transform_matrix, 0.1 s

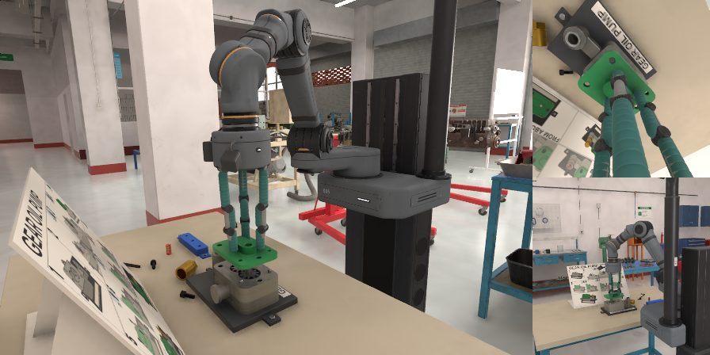R 533 138 918, -1 0 -100, -100 -1 1, 39. Base. Camera 815 610 1139, -56 -80 -19, -82 58 -3
matrix: 0.011 -1.000 -0.007 0.533 -1.000 -0.011 -0.002 0.138 0.002 0.007 -1.000 0.918; gripper: 0.039
base: 0.000 0.000 0.000

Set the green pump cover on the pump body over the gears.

matrix: 0.007 -1.000 -0.003 0.533 -1.000 -0.007 0.004 0.138 -0.004 0.003 -1.000 0.916; gripper: 0.030
